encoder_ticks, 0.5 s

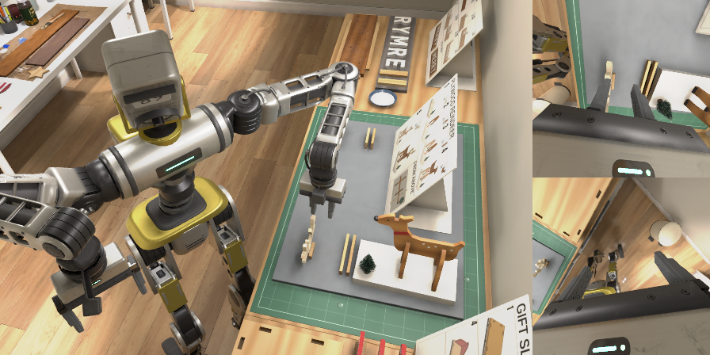R joints -17 134 38 102 -47 92 -145, 374 -277 400, 0 0 -100, 0 -100 0, 110. L joints 76 84 -83 139 -96 87 -2, 283 295 147, 0 1 -100, 84 54 0, 36. Torso joints 471. Base. Camera 907 -258 1141, -59 37 -72, 58 81 -7
1851,3572,2476,3210,1518,3098,393,110,2914,3004,1109,3624,957,3040,2020,36,471,0,0,2048

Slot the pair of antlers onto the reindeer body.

1851,3572,2476,3210,1518,3098,393,110,2963,2957,1022,3665,926,3023,2176,36,471,0,0,2048
